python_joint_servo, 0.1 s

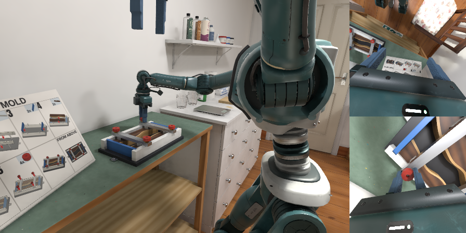R joints 66 30 -58 65 -117 97 160, 581 -248 925, 0 0 -100, -73 68 0, 29. L joints -11 136 47 101 -38 103 -138, 332 251 1308, 0 0 -100, 0 100 0, 110. Torso joints 430. Base. Camera 125 728 1262, 28 -92 -28, -95 -30 4
right.servo_j([1.154, 0.526, -1.017, 1.134, -2.036, 1.700, 2.793])
right.gripper.move(0.029)
left.servo_j([-0.191, 2.375, 0.818, 1.757, -0.669, 1.804, -2.417])
left.gripper.move(0.110)
torso.move(0.430)
base.move(0.000, 0.000, 0.000)

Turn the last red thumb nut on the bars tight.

right.servo_j([1.153, 0.530, -1.016, 1.149, -2.041, 1.697, 2.807])
right.gripper.move(0.019)
left.servo_j([-0.190, 2.373, 0.818, 1.758, -0.670, 1.803, -2.416])
